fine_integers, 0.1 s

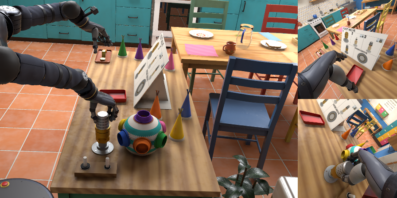R 532 -44 950, 1 -1 -100, 74 67 0, 42, tips 15 19 124, 22 76 125, 4 76 126, -12 70 122, -28 72 109. L 460 311 1099, 34 -14 -93, -38 -93 0, 96, tips 15 12 123, 21 -106 124, 4 -106 125, -13 -107 122, -28 -104 102. Base. Camera 742 -1023 1615, -3 87 -50, 99 8 7
53202,-4445,95028,12631,28668,-103,4174,1495,1915,12448,2168,7612,12547,376,7566,12570,-1237,6969,12175,-2775,7167,10933,45952,31130,109950,29631,-5845,5566,9600,1504,1198,12309,2109,-10567,12423,399,-10620,12530,-1253,-10690,12154,-2814,-10438,10222,0,0,0

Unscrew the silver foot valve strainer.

53385,-4565,95215,13293,28445,-7,2852,1495,2060,12449,2167,7515,12548,380,7518,12572,-1238,6962,12178,-2768,7152,10931,45969,31117,109945,29635,-5844,5561,9600,1501,1195,12310,2111,-10563,12425,399,-10616,12531,-1257,-10692,12153,-2816,-10435,10223,18,0,1
